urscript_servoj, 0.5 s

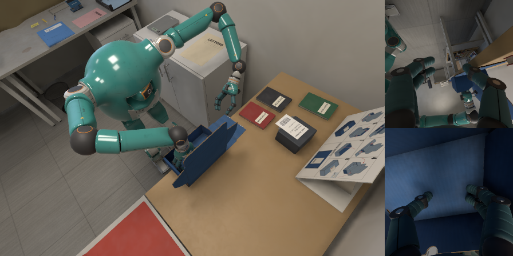R joints 131 45 -107 90 -70 66 -16, 532 -52 819, 0 1 -100, -14 -99 -1, 64, tips 0 -41 146, 12 40 146, -12 40 146. L joints 70 105 -74 112 -20 38 -31, 433 287 792, 19 -75 -64, 96 0 28, 54, tips 0 36 145, 12 -35 147, -12 -35 147. Torso joints 369. Base. Camera 909 -209 1678, -48 28 -83, 67 73 -14
servoj([2.2949, 0.7824, -1.8614, 1.5771, -1.2253, 1.1539, -0.2832]) # right
rq_move(126) # right
set_thumb([0.000, -0.041, 0.146]) # right
set_index([0.012, 0.040, 0.146]) # right
set_middle([-0.012, 0.040, 0.146]) # right
servoj([1.2219, 1.8278, -1.2972, 1.9574, -0.3481, 0.6582, -0.5447]) # left
rq_move(147) # left
set_thumb([0.000, 0.036, 0.145]) # left
set_index([0.012, -0.035, 0.147]) # left
set_middle([-0.012, -0.035, 0.147]) # left
set_torso([0.369])
set_base([0.000, 0.000, 0.0000])

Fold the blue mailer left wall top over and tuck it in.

servoj([2.2807, 0.7855, -1.8611, 1.5812, -1.2327, 1.1393, -0.2856]) # right
set_index([0.012, 0.039, 0.147]) # right
set_middle([-0.012, 0.040, 0.147]) # right
servoj([1.2824, 1.7010, -1.3820, 1.9963, -0.3793, 0.5023, -0.5451]) # left
set_thumb([0.000, 0.036, 0.146]) # left
set_middle([-0.012, -0.034, 0.147]) # left
set_base([0.000, 0.000, 0.0002])
